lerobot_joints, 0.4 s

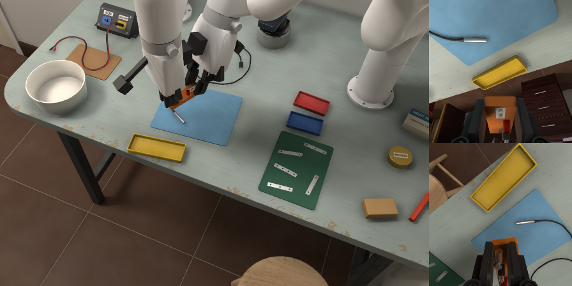R joints 66 11 -34 112 8 59 57, 480 -45 988, -1 0 -100, -48 -88 0, 14. L joints -67 7 115 137 -40 29 -120, 402 -21 972, 40 -14 -91, 34 94 0, 29. Camera 949 336 1679, -49 -28 -83, -51 86 1
{"right_j1.pos": 66.3, "right_j2.pos": 11.3, "right_j3.pos": -34.3, "right_j4.pos": 112.1, "right_j5.pos": 7.9, "right_j6.pos": 59.0, "right_j7.pos": 56.8, "right_grip.pos": 16, "left_j1.pos": -66.8, "left_j2.pos": 7.5, "left_j3.pos": 115.0, "left_j4.pos": 137.3, "left_j5.pos": -40.1, "left_j6.pos": 28.8, "left_j7.pos": -120.0, "left_grip.pos": 33}

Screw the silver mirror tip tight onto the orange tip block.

{"right_j1.pos": 60.2, "right_j2.pos": 11.3, "right_j3.pos": -27.1, "right_j4.pos": 111.1, "right_j5.pos": 6.4, "right_j6.pos": 59.1, "right_j7.pos": 1.0, "right_grip.pos": 16, "left_j1.pos": -66.8, "left_j2.pos": 7.5, "left_j3.pos": 115.0, "left_j4.pos": 137.4, "left_j5.pos": -40.2, "left_j6.pos": 28.9, "left_j7.pos": -119.9, "left_grip.pos": 0}
